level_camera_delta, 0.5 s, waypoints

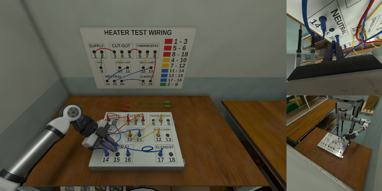R -126 497 257, 63 75 -17, 26 -1 97, 12. Base. Head 0 39. Camera 614, 0 63 78, 100 0 0

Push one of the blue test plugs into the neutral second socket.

R500516500500500500488 B500500500
